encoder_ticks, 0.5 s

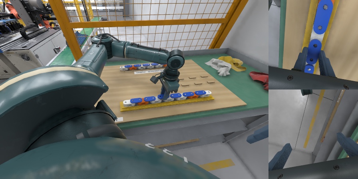R joints 98 40 -84 114 -79 98 -105, 394 -134 178, 0 0 -100, 0 100 0, 110. L joints 91 54 -95 110 89 -86 25, 432 229 74, 0 0 -100, 52 86 0, 27. Torso joints 367. Base. Head 50 44. Camera 82 63 459, 46 55 -69, 77 -64 0
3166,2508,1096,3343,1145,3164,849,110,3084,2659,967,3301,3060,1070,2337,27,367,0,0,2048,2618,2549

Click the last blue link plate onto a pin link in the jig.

3165,2505,1095,3338,1144,3164,847,110,3057,2657,956,3296,3033,1097,2337,0,367,0,0,2048,2617,2549
